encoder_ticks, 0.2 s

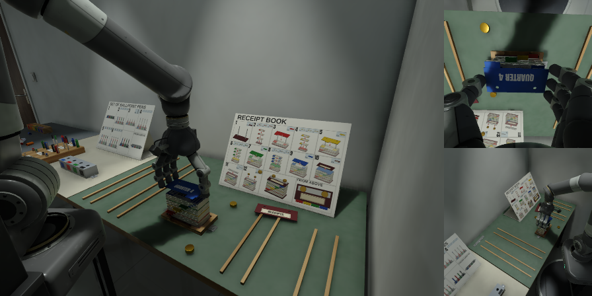R joints 64 -3 12 132 -14 60 -130, 279 -276 127, 1 0 -100, 50 87 1, 121, tips 0 -76 176, 30 67 178, 0 68 178, -30 68 178. Torso joints 624. Base. Camera -286 -435 449, 93 7 -35, 7 -100 -3
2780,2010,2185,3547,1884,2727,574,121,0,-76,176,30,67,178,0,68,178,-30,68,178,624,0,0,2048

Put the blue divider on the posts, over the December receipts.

2779,2019,2185,3542,1881,2732,573,106,0,-70,176,30,62,179,0,65,178,-30,66,178,624,0,0,2048
